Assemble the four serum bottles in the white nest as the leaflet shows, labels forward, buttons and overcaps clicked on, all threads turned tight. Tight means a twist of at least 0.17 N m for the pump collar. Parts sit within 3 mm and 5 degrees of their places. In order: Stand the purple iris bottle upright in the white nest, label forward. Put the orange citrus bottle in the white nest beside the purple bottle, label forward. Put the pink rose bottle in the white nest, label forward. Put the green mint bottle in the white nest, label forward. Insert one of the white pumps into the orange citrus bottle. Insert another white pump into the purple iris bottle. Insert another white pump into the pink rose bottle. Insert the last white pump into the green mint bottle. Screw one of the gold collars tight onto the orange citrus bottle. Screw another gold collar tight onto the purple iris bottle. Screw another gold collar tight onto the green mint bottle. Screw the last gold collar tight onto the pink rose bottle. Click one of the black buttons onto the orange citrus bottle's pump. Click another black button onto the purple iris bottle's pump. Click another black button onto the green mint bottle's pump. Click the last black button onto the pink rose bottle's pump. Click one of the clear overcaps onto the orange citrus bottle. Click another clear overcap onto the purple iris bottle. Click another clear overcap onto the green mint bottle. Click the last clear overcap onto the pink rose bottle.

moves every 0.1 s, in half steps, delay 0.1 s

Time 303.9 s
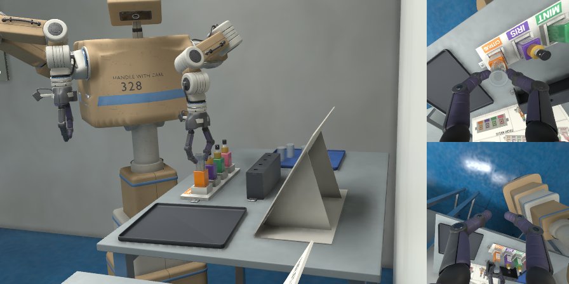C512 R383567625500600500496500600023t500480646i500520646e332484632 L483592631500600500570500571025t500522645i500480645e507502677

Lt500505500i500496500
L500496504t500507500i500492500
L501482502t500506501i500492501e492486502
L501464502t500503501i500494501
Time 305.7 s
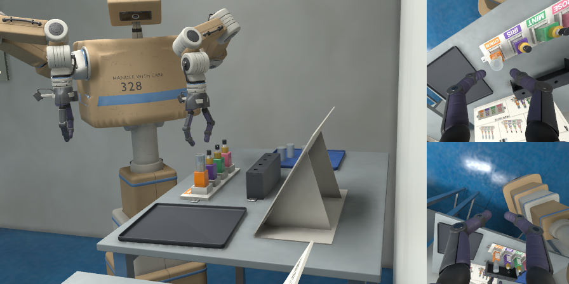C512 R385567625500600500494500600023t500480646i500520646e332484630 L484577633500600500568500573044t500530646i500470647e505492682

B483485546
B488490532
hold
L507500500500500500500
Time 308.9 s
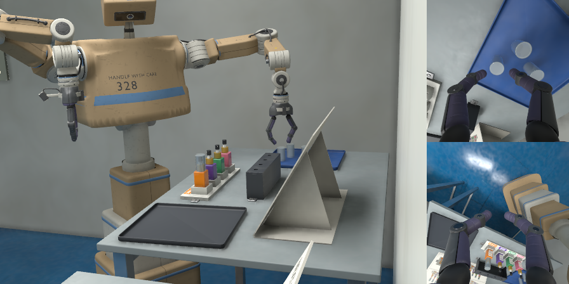C512 R389567624500600500482500598023t500480646i500520646e337484622 L558602725499600500597501524041t500529646i500471646e551508772

hold
L498498501
L497504499
L495512499
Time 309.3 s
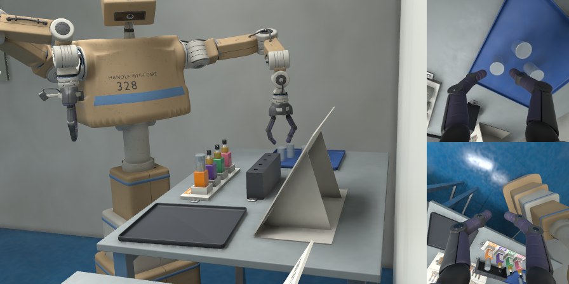C512 R389567624500600500482500598023t500480646i500520646e337484622 L558602725500600500597500524041t500529646i500471646e551509772

L496526500e503518489
L497534499e504528491
L498536501e504532495
L498530501e502524492
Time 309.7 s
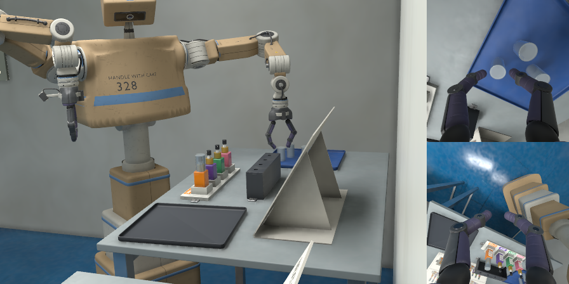C512 R389567624500600500482500598023t500480646i500520646e337484622 L558608724500600500597500524041t500529646i500471646e552514771

L498516501e501512495
L498504501
hold
hold
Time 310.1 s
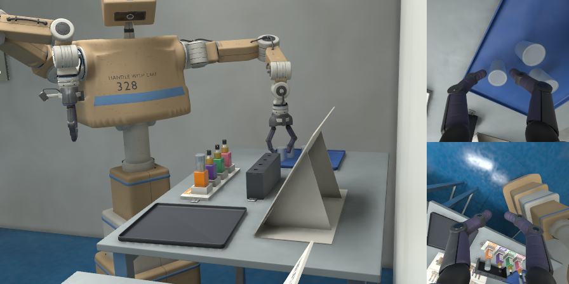C512 R389567624500600500482500598023t500480646i500520646e337484622 L558612725500600500597500524041t500529646i500471646e552515770

hold
hold
L496496500
L495496499
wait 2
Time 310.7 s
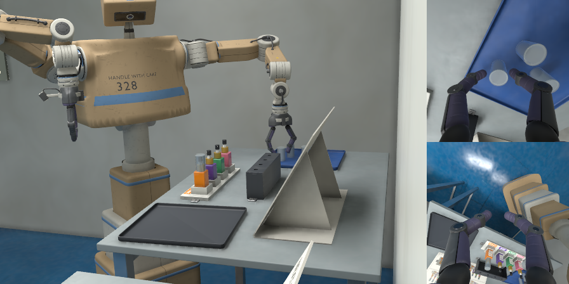C512 R389567624500600500482500598023t500480646i500520646e337484622 L557611724500600500597500524041t500529646i500471646e552515770

hold
Lt500495500i500505500
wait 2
Lt500496500i500505500
Lt500496500i500505500
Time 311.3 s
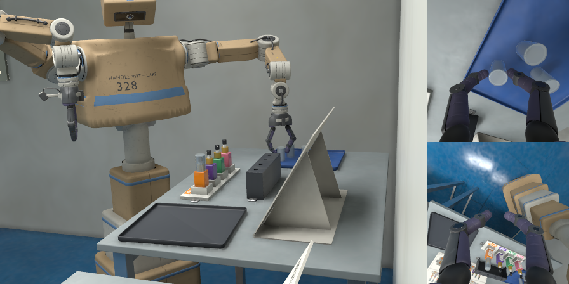C512 R389567624500600500482500598023t500480646i500520646e337484622 L557611724500600500597500524032t500524646i500476646e552515770

Lt500496500
Lt500498499i500504499
Lt500493497i500511496
Lt500488496i500519493
